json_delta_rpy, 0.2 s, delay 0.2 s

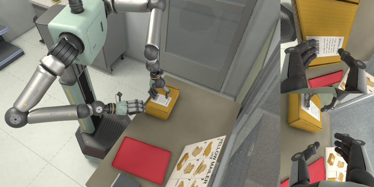R 440 -233 1001, 84 43 -33, 39 -7 92, 39, tips 0 -29 145, 23 28 146, 0 28 146, -23 28 146. L 516 -58 941, 25 -5 -97, 95 -18 26, 60, tips 0 40 145, 23 -38 146, 0 -38 147, -23 -38 146. Base. Camera 645 -867 1934, -20 61 -77, 96 28 -3

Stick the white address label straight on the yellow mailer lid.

{"left": {"position": {"x": -0.4, "y": 7.1, "z": 23.4}, "grip": 0.48}}
